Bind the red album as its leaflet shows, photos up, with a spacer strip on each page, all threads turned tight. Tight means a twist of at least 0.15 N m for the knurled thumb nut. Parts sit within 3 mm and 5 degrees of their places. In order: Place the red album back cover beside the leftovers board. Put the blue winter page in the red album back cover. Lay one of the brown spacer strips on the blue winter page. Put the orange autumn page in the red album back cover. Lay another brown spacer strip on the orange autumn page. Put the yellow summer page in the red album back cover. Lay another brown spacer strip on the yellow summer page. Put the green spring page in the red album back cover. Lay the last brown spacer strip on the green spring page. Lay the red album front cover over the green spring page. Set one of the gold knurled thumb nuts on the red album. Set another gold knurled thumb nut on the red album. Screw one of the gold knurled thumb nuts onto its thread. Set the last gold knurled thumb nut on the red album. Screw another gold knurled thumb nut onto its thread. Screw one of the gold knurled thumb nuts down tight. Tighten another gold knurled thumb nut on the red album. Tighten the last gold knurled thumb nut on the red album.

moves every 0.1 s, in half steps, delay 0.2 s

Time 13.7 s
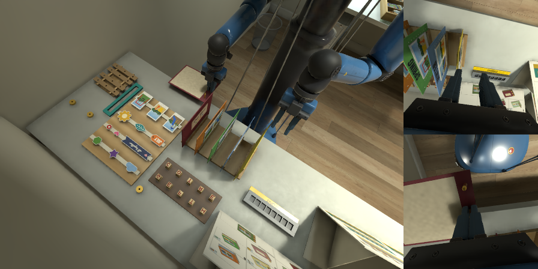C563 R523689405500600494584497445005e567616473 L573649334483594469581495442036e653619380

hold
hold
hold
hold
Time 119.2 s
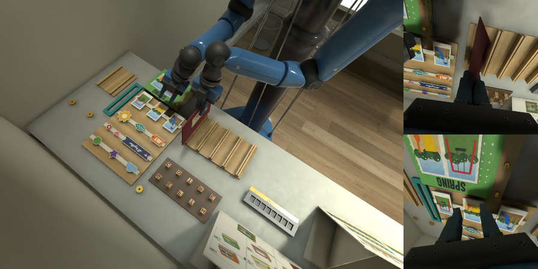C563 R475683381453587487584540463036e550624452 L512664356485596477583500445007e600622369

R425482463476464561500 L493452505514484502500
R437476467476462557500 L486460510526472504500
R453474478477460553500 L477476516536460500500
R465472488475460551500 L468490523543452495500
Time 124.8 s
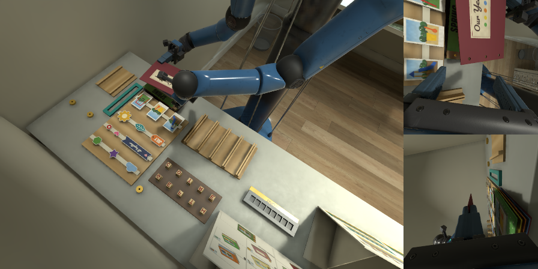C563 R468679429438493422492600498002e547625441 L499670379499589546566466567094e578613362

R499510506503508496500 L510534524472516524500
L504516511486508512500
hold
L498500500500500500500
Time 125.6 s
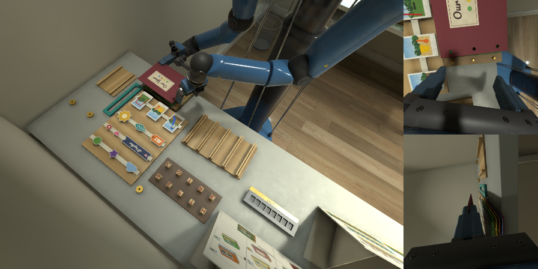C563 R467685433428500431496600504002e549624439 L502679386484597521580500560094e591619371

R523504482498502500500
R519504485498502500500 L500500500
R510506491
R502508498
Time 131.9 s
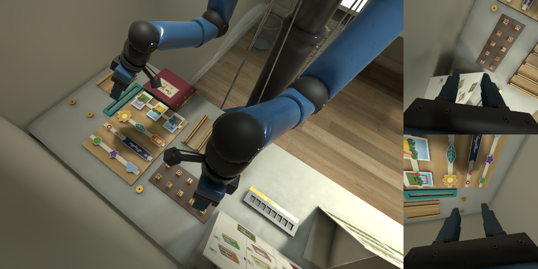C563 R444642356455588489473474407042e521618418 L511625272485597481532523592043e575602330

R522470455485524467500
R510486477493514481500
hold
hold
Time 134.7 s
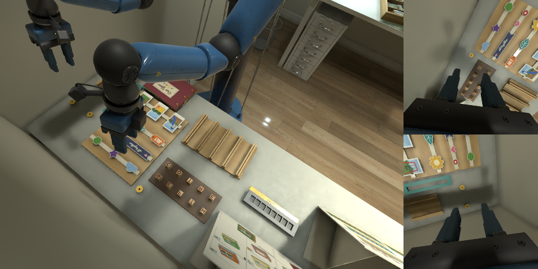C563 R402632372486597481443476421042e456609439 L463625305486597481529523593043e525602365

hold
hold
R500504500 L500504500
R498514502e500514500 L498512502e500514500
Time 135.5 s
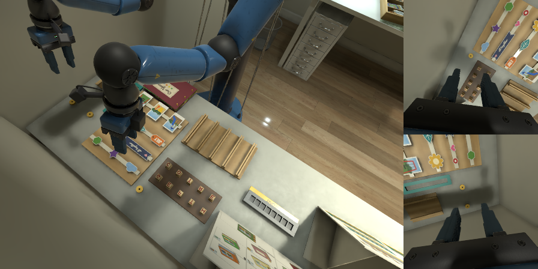C563 R401635372486597481443476421042e456612439 L462629305486597481529523593043e525605365

R502550498e502544502 L502552498e502544502
R502544500e502542502 L502544500e502542500
R500540502e500540500 L500538502e500540500
R500540502e500540500 L500538502e500540500
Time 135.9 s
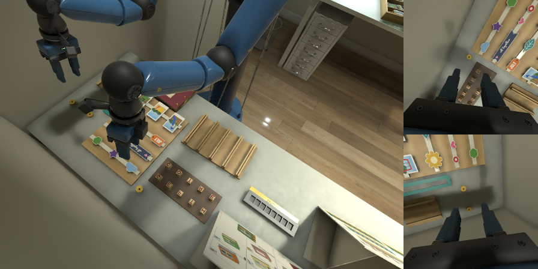C563 R401645372486597481443476421042e457621439 L462639305486597481529523593043e525614366

R500538500e500540500 L500538500e500540500
R500538500e500540500 L500538500e500540500
R500536500e500540500 L500538500e500540500
R500538500e500540500 L500540500e500540500
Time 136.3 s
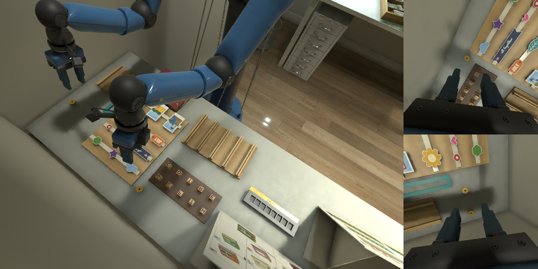C563 R401654372486597481443476421042e457630439 L462648305486597481529523593043e525623366

R500538500e500540500 L500538500e500540500
R500540500e500540500 L500538500e500540500
R500538500e500540500 L500536500e500540500
R502538500e500540500 L500538500e500540500
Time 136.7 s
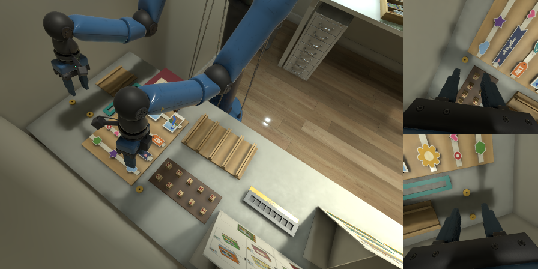C563 R401664372486597481443476421042e457641439 L462658305486597481529523593043e525634366

R502536500e500540500 L502538500e500540500
R500540500e500540500 L502540500e500542500
R500540500e500542500 L500540500e500542500
R500540502e500542500 L500542502e500542500
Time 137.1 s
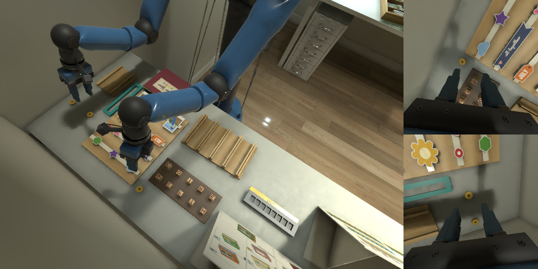C563 R401672372486597481443476421042e457647439 L462666305486597481529523593043e525640366

R500540502e500542500 L500540502e500542500
R500540500e500542500 L500538500e500540500
R500534500e498540498 L500532500e498538498
R500522500e498532498 L502522500e498532498
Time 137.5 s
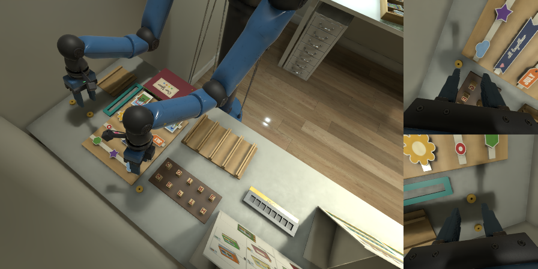C563 R401681372486597481443476421042e456657439 L462675305486597481529523593043e525650366

R502512500e498518498 L500512500e498518498
L500504500
hold
R500500502
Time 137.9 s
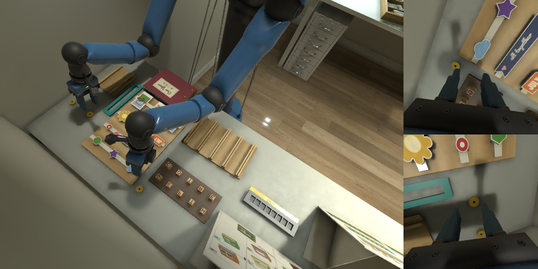C563 R401686372486597481443476421042e456663439 L462680305486597481529523593043e524656365

hold
hold
R476502510505500495496 L494514473511500492496
R452502520511500492500 L491528446521500483500
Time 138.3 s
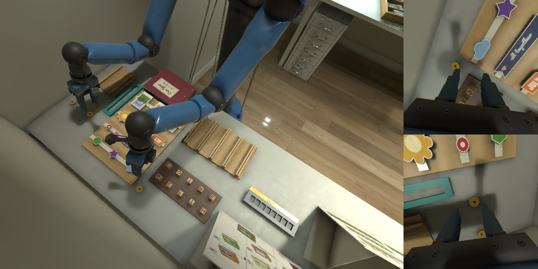C563 R401686372486597481443476421042e456663439 L462680305486597481529523593043e525656365

R435504526516500490500 L489528441521498483500
R428506531516500487500 L492526450518500487500
R425502534516500487500 L496518461516500490500
R436498532514500490500 L499508480509500495500
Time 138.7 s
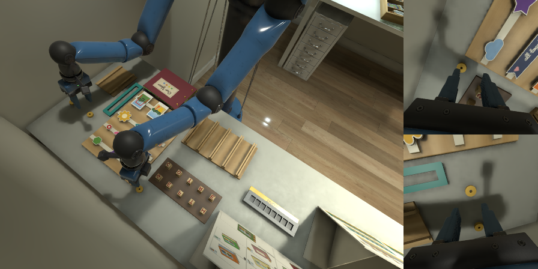C563 R392687376491599488442485420038e449659436 L461685297495600493530508595043e519645356

R453498527511500492500
R475498514
hold
hold
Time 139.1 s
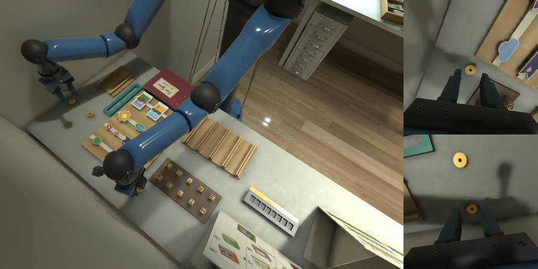C563 R378688382500600499441499419038e437648433 L460687291500600500530500595039e515634349

hold
hold
hold
hold
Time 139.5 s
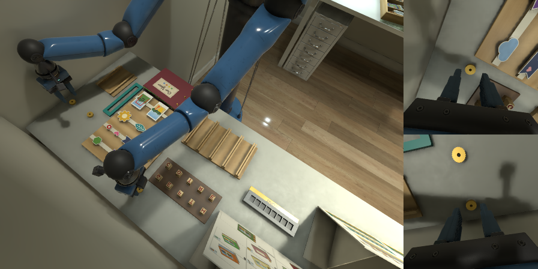C563 R377687383500600500441500419038e436647433 L460687291500600500530500595039e515634349

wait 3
R500520500 L500520500
R502540500502500500500 L500538500
R502540500 L500538500
R500528500 L500528500
R500522500 L500520500
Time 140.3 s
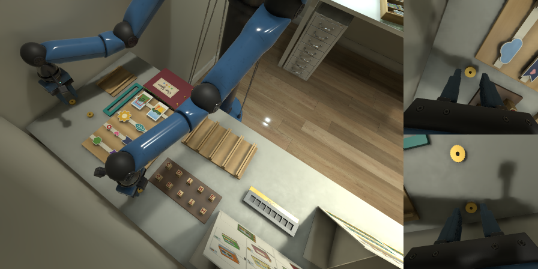C563 R378692383500600500441500419038e437648433 L460692291500600500530500595039e515635349

R502518500500502500462 L500516500500500500462
L500510500
R500502500
hold
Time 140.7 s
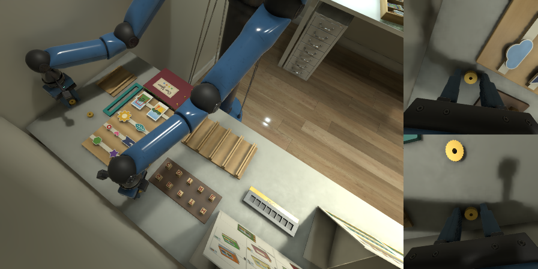C563 R378697383500600501441501419038e438649434 L460697291500600500530500595039e515634349

hold
hold
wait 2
R500496500 L500496502
R500486500e500488502 L500486502e500488502
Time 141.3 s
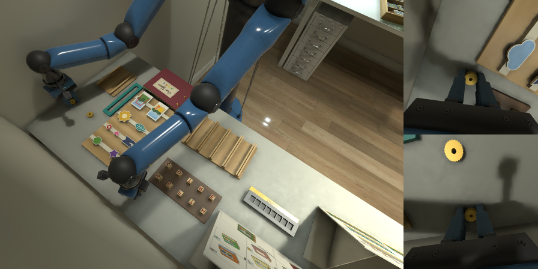C563 R378698383500600501441501420024e438649434 L460698291500600500530500595024e515634349

R500472500e502474502 L500474500e500472500
R500462500e500464502 L502460500e500462500
R502452502e500460500 L502452500e500462502
R502448502e500460500 L502448500e500460502
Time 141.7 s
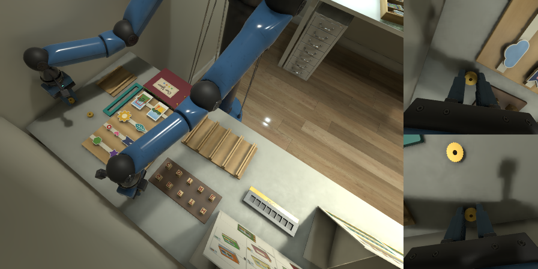C563 R377692382500600501441501420024e438644434 L460692291500600500531500595024e515629349

R500454500e500460500 L500454500e500460500
R500460500e500462500 L500460500e500462500
R500464500e500464500 L500464502e500462502
R500462500e502462500 L500462502e500462502
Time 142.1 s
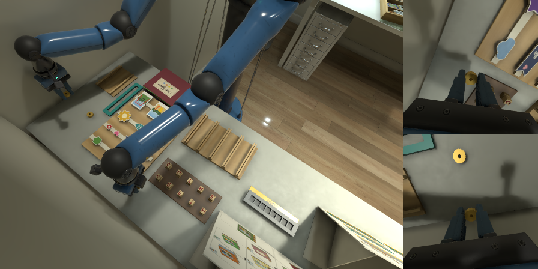C563 R378682383500600501441500420024e437635434 L460682291500600500530500595024e515621349

R502462500e502462502 L502462500e500460500
R502462500e502462502 L502460500e500460500
R500462500e502462502 L502460500e500460500
R500460500e500462500 L500460500e500460502
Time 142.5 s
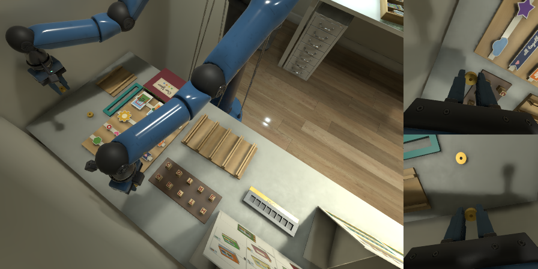C563 R378675383500600501441501420024e438629434 L460675291500600500530500595024e515614349

R500458500e500462500 L500460500e500462500
R500462500e500464502 L500462502e500462502
R500462502e502462502 L500462502e500462502
R502466502e502462502 L502466500e500460500
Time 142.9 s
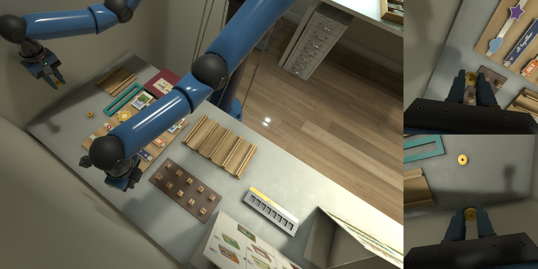C563 R377666382500600501441501420024e438620434 L460666291500600500530500595024e515606349

R502476500e502466502 L502476500e500462500
hold
hold
hold
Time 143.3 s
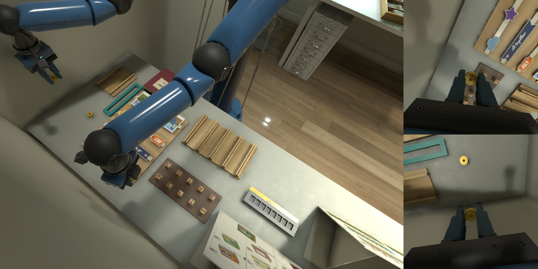C563 R378660383500600501441501420024e438612434 L460660291500600500530500595024e515597349

R498496500
hold
R502498500500498500500 L504498503
R516502499498482502500 L522508516498492500500
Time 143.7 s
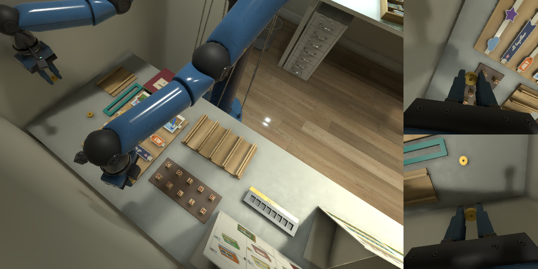C563 R377660382500600501441501420024e438611434 L460660291500600500530500595024e515597349

R531504497498464502500 L545520532498480500500
R541508497500450502500 L567524550500472500500
R547508496500442502500 L577522561500468502500
R555512499500434502500 L586526569500464502500
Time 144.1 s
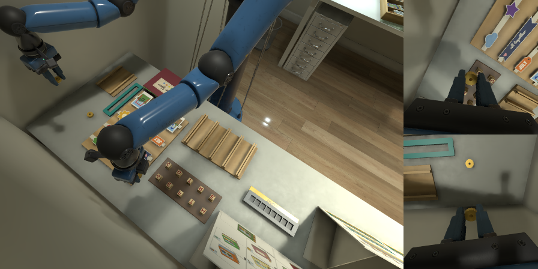C563 R383662382499600500462499408024e442616435 L468664297500600499518501598024e523612356

R557512501502428502500 L593528574500462500500
R556514503502426502500 L595528577500462500500
R556516503502426502500 L595526577500462502500
R558516504504426503500 L597526577500464502500
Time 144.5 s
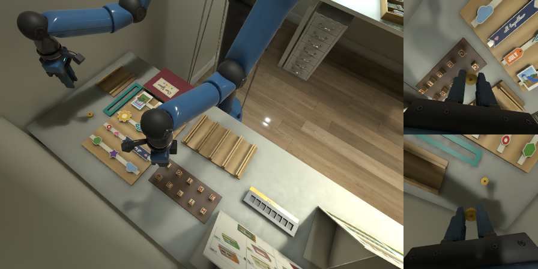C563 R395664382497600499514499401024e451623438 L488670313498600498491502600024e540630373

R558514506504426503500 L597522575498466502500
R558512506504426501500 L597518577498466500500
R558512504504426501500 L596514579498466500500
R558512504504424501500 L594514578500464498500
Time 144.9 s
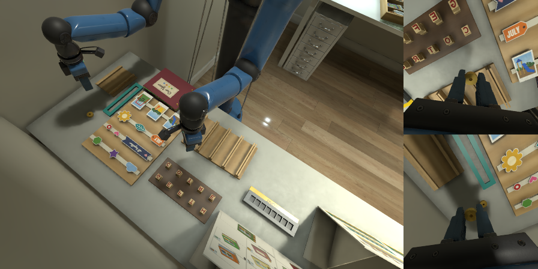C563 R408668383496600500565502424024e460629442 L508674330497600496465503594024e558640392

R558512504504424503500 L591514576502462498500
R559512502504426503500 L575518563505464497500
R561510500504426501500 L551524545509468497500
R561508500502426500500 L526520525509480497500
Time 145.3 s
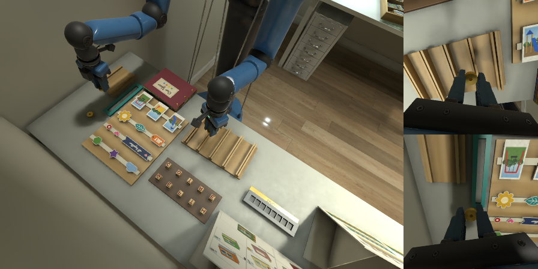C563 R421671383494600500596505472024e468634447 L527678346499600496441503581024e573642410

R563510500502426500500 L509508508504492499500
R563508498502426500500
R565506499502426500500
R567504501502426500500
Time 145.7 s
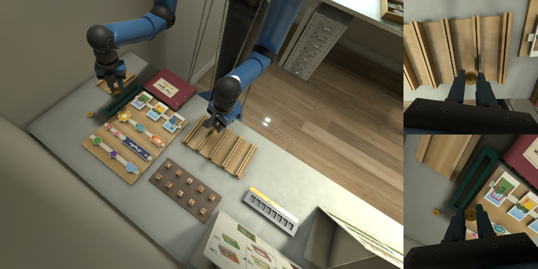C563 R434673383494600498596506528024e475637452 L531680349500600500434500575024e574642413

R567504501502426500500
R567504501502424502500
R567504501500424502500 L500500500
R567504501500426500500
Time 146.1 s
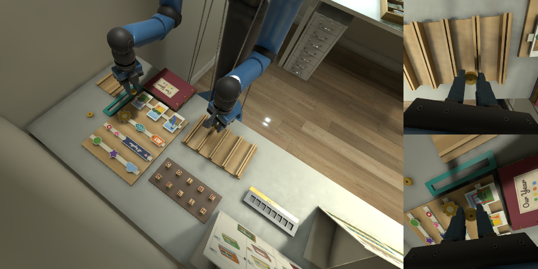C563 R447673384495600497571506570024e479638455 L531680349500600500434500575024e574642413

R566504503500426500500
R566504505502426500500
R564504505500426500500
R562506504500426500500
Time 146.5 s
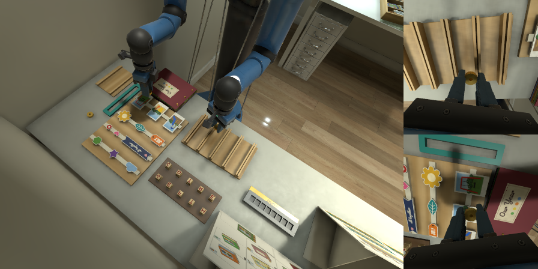C563 R462674384496600494521506598024e484640460 L531680349500600500434500575024e574642413

R560506506500426502500
R558508508502426502500
R556510507502426502500
R552512507502426500500
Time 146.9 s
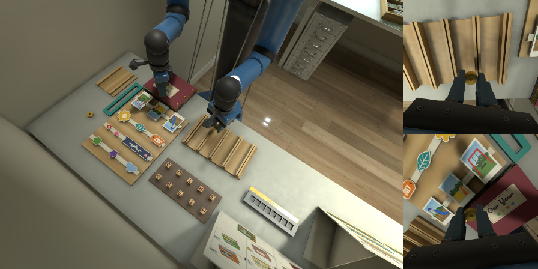C563 R477676386498600494458505591024e488641465 L531680349500600500434500575024e574642413

R545516508504426501500
R539520507506426501500
R533524508506430503500
R525522506504442501500
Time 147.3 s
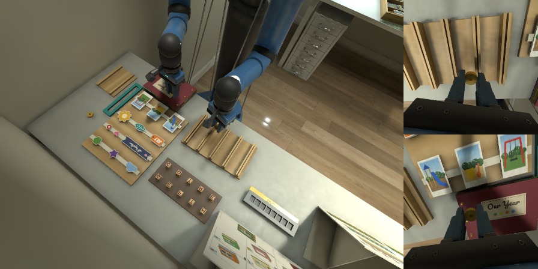C563 R487680387500600496416502554024e489641467 L531680349500600500434500575024e574642413

R515518505504456501500
R508510501504474501500
hold
hold
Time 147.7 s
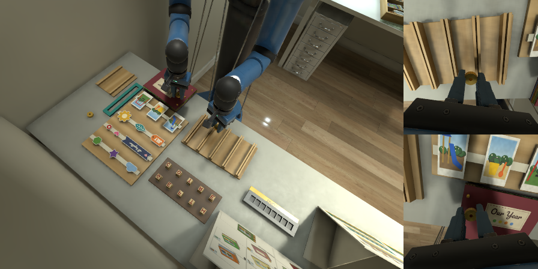C563 R491684388500600499403500524024e490641467 L531680349500600500434500575024e574642413

R494506477
R489516458498504500500
R491520466
R496518485500502500500
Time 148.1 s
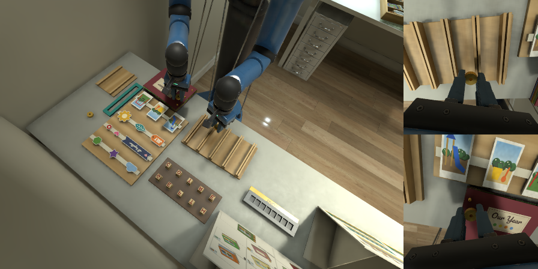C563 R490686383500600500403500523024e489641462 L531680349500600500434500575024e574642413

R499510496
hold
hold
hold
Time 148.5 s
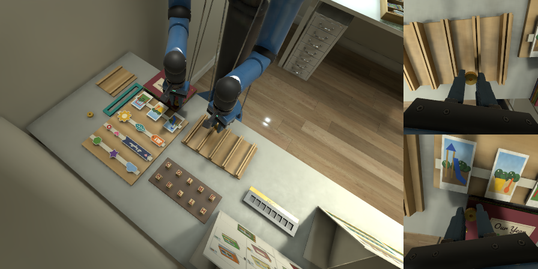C563 R490688381500600500403500524024e489640461 L531680349500600500434500575024e574642413

hold
R500500500
R500502502
R500506502
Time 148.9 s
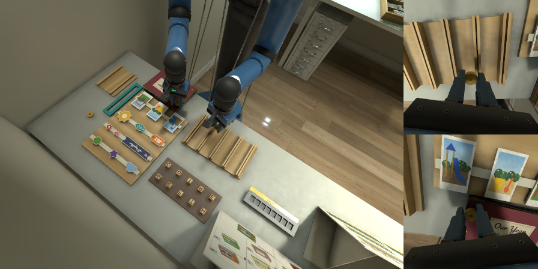C563 R489688381500600500403500524024e489640461 L531680349500600500434500575024e574642413

R500508502
R500508500
R500508500
hold
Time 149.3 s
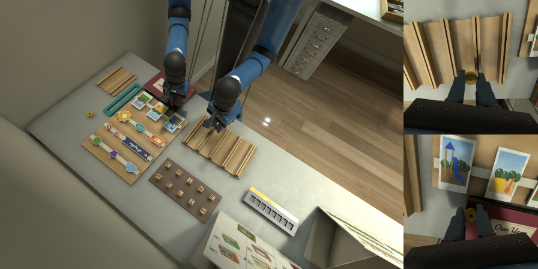C563 R489690382500600500403500524024e489640461 L531680349500600500434500575024e574642413

hold
R500502502500548498500
R498504502500598498500
R497504504500616498500
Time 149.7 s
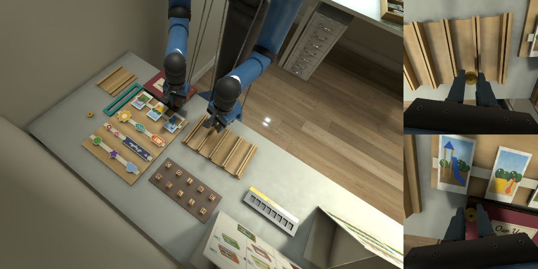C563 R489690382500600500404500529024e489640461 L531680349500600500434500575024e574642413

R497504504500618498500
R499504504500618498500
R499504504500618498500
R501504504500618498500
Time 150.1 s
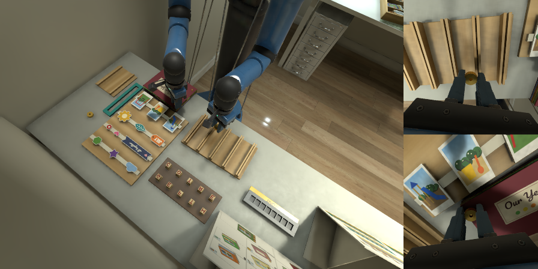C563 R489691382500600500460500592024e489641461 L531680349500600500434500575024e574642413

R501504504500618500500
R504504503500618500500
R504504503500618500500
R504504503502618498500
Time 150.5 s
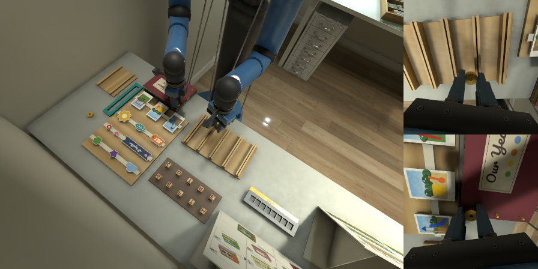C563 R489691383500600499556500583024e489641463 L531680349500600500434500575024e574642413

R504504501502618498500
R504504501500618498500
R504504499500618498500
R504504499500618498500
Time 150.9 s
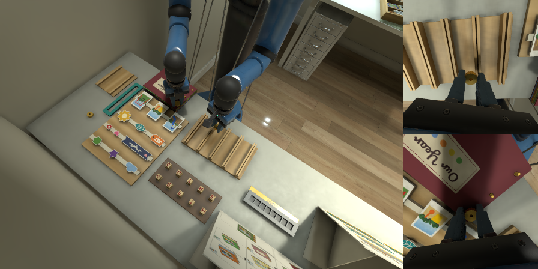C563 R489691384500600500598500520024e489641463 L531680349500600500434500575024e574642413

R505504497500620498500
R505504497500620498500
R503504496500618498500
R503504496500618498500
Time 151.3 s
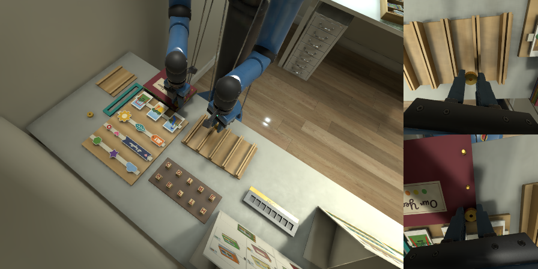C563 R490691383500600500569500428024e490641463 L531680349500600500434500575024e574642413

R501504496500618498500
R501504496500618498500
R499504496500618500500
R499504496500618500500
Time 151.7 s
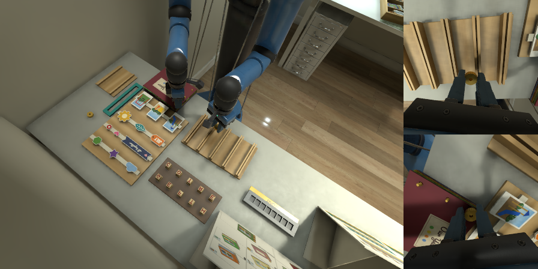C563 R491691383500600500499500400024e490641462 L531680349500600500434500575024e574642413

R499504496500618500500
R496504497500618498500
R496504497500610498510
R498504500502570500508
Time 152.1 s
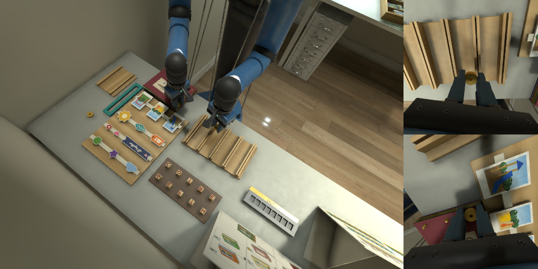C563 R490691382500600500422500438024e490641461 L531680349500600500434500575024e574642413

R500504500502526500500
hold
R500500500
hold
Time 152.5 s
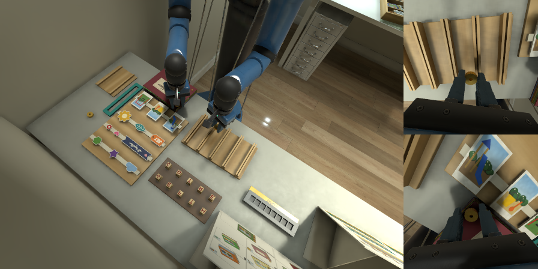C563 R490691382500600500403500476034e489640461 L531680349500600500434500575024e574642413

hold
hold
hold
R500500502498450500500
R500500502498402500500
